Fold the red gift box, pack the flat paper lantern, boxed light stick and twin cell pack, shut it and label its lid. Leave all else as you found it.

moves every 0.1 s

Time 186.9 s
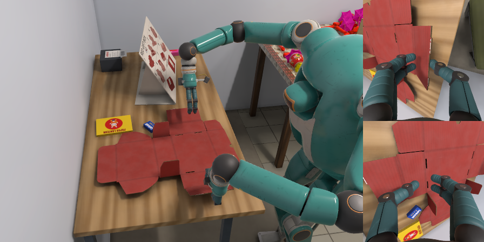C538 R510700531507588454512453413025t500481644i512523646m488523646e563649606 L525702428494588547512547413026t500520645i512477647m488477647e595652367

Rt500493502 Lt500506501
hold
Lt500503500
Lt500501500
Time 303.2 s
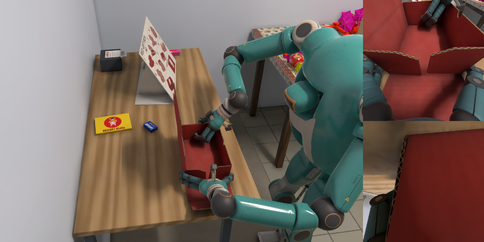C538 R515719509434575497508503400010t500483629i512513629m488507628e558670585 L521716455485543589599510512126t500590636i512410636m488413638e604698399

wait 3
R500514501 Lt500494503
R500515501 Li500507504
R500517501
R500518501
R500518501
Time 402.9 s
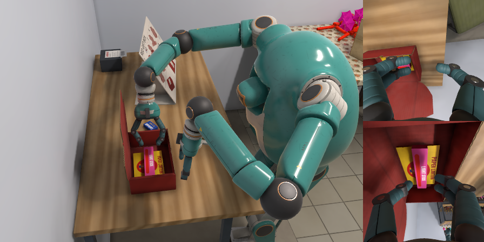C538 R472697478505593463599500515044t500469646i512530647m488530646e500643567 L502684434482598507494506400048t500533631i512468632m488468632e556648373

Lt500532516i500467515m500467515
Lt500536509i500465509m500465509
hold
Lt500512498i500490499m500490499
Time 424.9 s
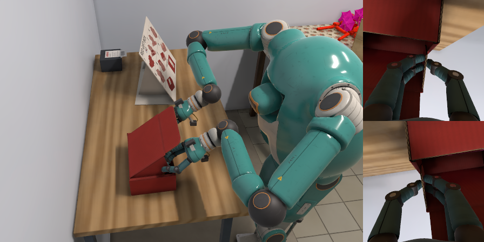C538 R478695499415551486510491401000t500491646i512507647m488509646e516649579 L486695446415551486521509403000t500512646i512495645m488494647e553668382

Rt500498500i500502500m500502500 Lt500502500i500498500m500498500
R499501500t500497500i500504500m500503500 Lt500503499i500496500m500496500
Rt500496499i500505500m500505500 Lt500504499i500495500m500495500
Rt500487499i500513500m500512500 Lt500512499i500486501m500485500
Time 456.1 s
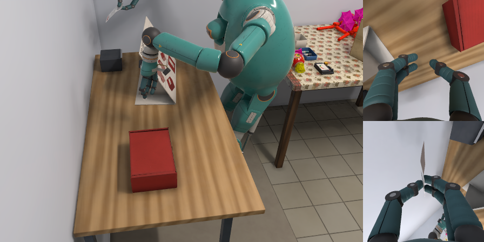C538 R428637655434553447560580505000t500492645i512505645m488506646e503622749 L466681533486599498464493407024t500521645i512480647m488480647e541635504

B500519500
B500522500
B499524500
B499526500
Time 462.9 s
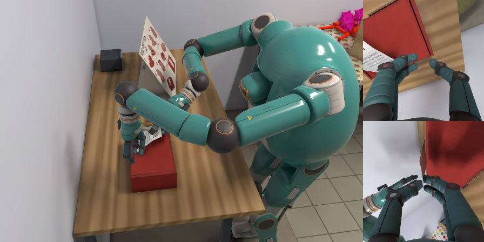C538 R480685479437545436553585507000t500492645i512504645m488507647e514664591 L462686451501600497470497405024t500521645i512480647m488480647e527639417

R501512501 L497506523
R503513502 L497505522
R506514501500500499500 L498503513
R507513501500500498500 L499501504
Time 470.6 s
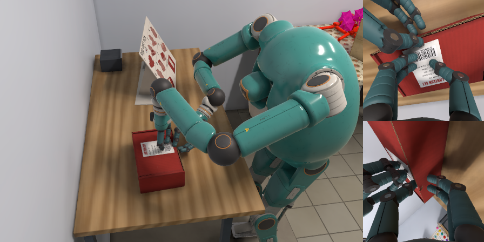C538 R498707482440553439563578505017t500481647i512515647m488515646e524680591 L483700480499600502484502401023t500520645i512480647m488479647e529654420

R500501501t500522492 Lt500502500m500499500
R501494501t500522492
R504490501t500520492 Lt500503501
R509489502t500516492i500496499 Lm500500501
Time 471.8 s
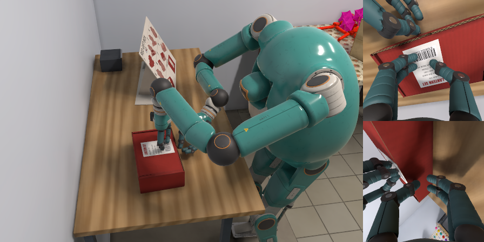C538 R502710483442555440565576506013t500485645i512515647m488515646e525682591 L483700480499600502485501401024t500521645i512480647m488480647e529654421

L505504499500495499500
L508504500500493499500
L508504501500492499500
L508504501500491500500t500502501
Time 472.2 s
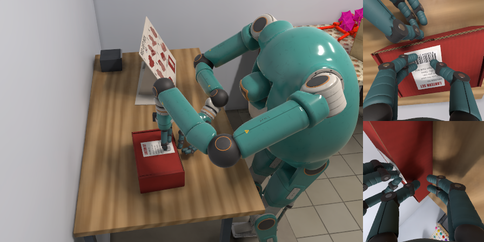C538 R502710483442555440565576507013t500485645i512515647m488515646e525682591 L486700481499600501496501400025t500522646i512480647m488480647e529655420

R500501500 L509504501500491500500
L509504501500491499500
L507504501501493499500t500501501
L504504500501497499500
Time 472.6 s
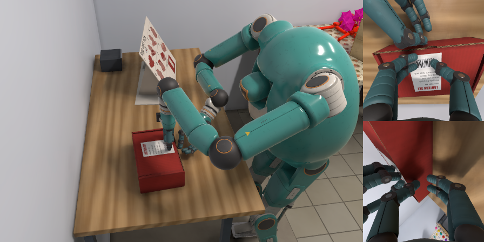C538 R502710483442555440565576507013t500485645i512515647m488515646e525682591 L489700481498600502506502400025t500523646i512480647m488480647e530657419

Lt500500501
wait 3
Lt500501500
R500501500 Lt500500499
hold
hold
Lt500499500
Lt500499501i500499500
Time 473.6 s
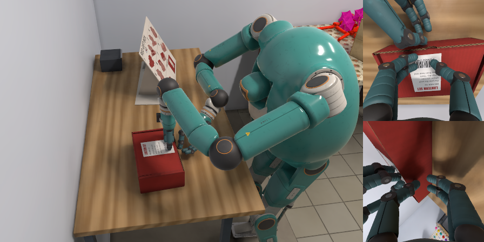C538 R502710483442555440565575507013t500485645i512515647m488515646e525682591 L489700481499600502507502400024t500522645i512481647m488480646e530657419

R501500500 L501503500e500497499
R502496500 L501498500e498492498
R504491501 L501492499e498488496
R506485502 L501483492500499501500e499483489
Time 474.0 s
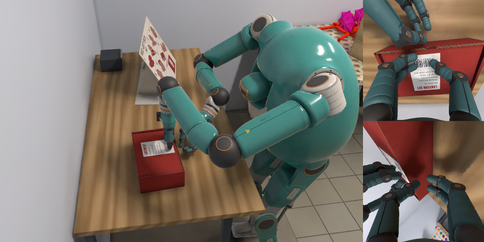C538 R503708483442555440565575507013t500485645i512515647m488515646e525682591 L489698480499600502507502400024t500521646i512480647m488480647e530654418

R507479503 L502478483501498502500e504483482
R504476505500501500500 L504480470501497502500t500500499
R499474509500502499500 L504481460501497504500
R493477516501506494500 L506484453502497505500
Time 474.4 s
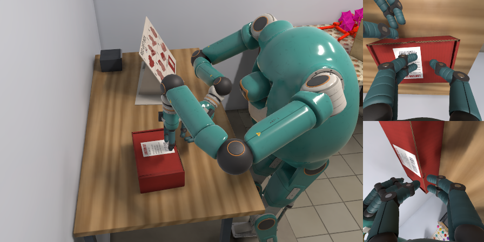C538 R504697486442556442567574505013t500485645i512515647m488515646e522677592 L491689466493600503511504401024t500521645i512480647m488480647e534648407

R487480523502511490500 L506484450502496505500
R483483528502515487500 L506483449501496505500
R481485532502517485500 L506484449501496505500
R482486535503518484500 L506484449501496505500
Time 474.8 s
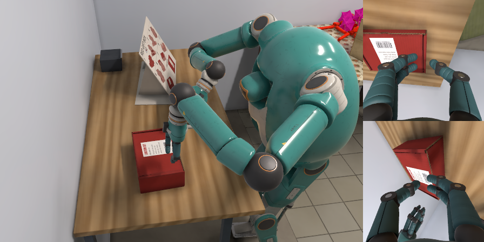C538 R497690500443570457580560491013t500485645i512515647m488515646e519670595 L493682444485599505516507402024t500521645i512480647m488480647e548643389

R483486536503519484500 L506485452501496504500
R483485536503519484500 L504491470
R482486536503518484500 L502498490500499501500
R480487537503518484500 L499500500
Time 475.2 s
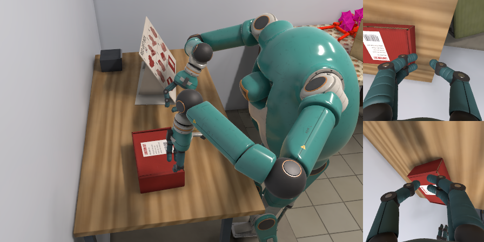C538 R490683516452584475586540470013t500485645i512515647m488515646e517662600 L494678434481598505519509402024t500521645i512480647m488480647e558640381

R482488533503517485500
R489492520502510491500e496485505
hold
R500500500
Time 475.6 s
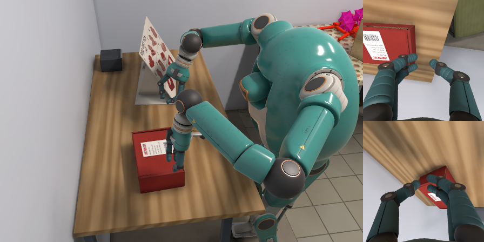C538 R486681523459590482586531460013t500485645i512515647m488515646e516657603 L494678434481598505519508402024t500521645i512480647m488480647e558640381

hold
hold
hold
hold
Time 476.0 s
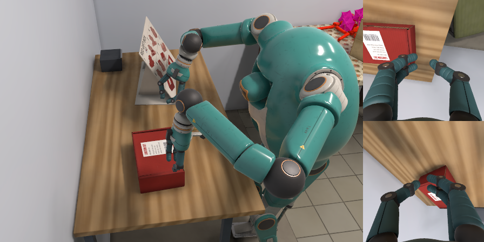C538 R486681523459589482586532460013t500485645i512515647m488515646e515657602 L494678434481598505519508402024t500521645i512480647m488480647e558640381

hold
hold
hold
hold
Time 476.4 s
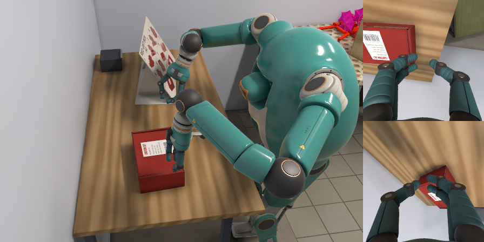C538 R486681523459589482586532460013t500485645i512515647m488515646e515657602 L494678434481598505519508402024t500521645i512480647m488480647e558640381

done
